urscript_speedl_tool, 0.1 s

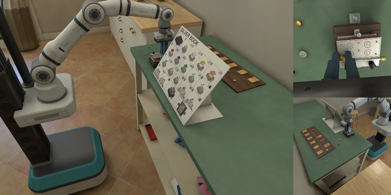R 100 583 1120, 1 100 -1, -95 1 -31, 11. Base. Camera 1506, 0 64 77, 100 1 0

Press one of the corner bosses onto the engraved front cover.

speedl(in_tool([-0.001, 0.005, 0.021, 0.00, 0.00, -0.04]), a=5)
rq_move(255)
set_base([0.000, 0.000, 0.00])
